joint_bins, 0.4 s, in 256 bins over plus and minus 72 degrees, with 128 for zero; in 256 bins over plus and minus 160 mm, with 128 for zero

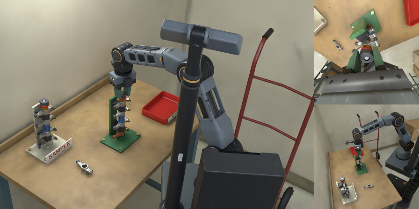R joints -50 25 83 0 72 -167, 379 380 251, 0 0 -100, 61 -79 0, 32. Torso joints 538. Base. Camera -984 293 1202, 81 -4 -59, 1 -100 8

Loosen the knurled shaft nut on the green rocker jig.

128 128 128 128 128 128 120 128 128 128 128
